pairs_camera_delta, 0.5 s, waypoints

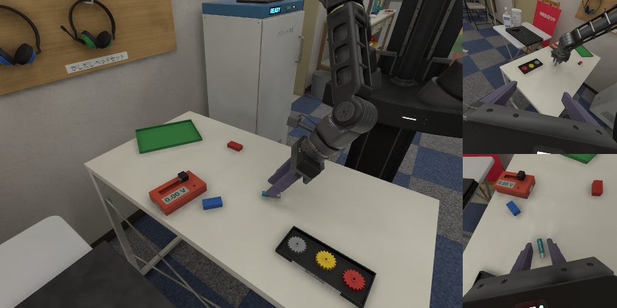R 109 84 649, -52 62 59, 22 -57 79, 36. L 533 -25 414, -78 50 38, 2 -58 81, 110. Camera 1204, -1 -81 -58

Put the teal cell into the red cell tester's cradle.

R: position x=-2 y=+14 z=+11 rotation rx=-0.1 ry=-0.1 rz=+0.0 grip=-36 | L: position x=+0 y=+0 z=+0
